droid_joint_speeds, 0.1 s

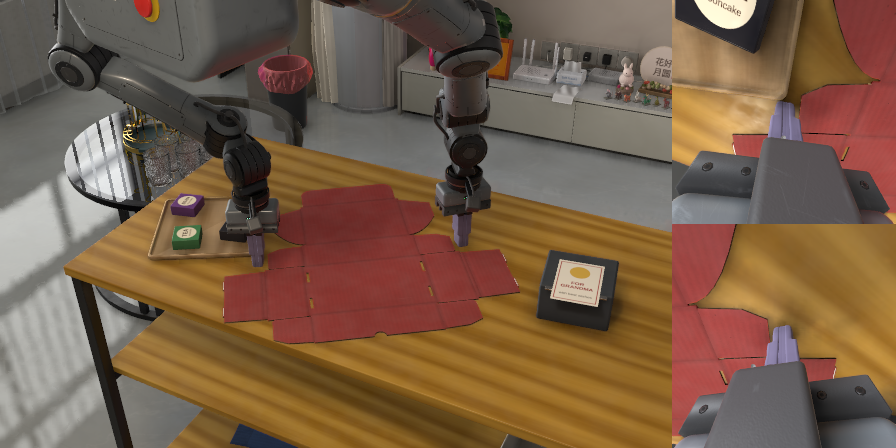R joints 59 1 -125 37 -45 5 80, 493 -114 12, 0 0 -100, 85 -52 0, 0. L joints 1 35 -62 98 -36 -61 140, 185 142 12, 0 0 -100, 67 -74 0, 0. Torso joints 646. Base. Camera -628 -902 933, 59 60 -54, 69 -72 -4

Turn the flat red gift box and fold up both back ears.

[0.05, 0.14, 0.09, 0.38, 0.02, -0.22, 0.09, 1.00, 0.03, -0.13, 0.07, -0.05, -0.12, -0.11, 0.03, 1.00, 0.000, 0.000, 0.000, 0.00]
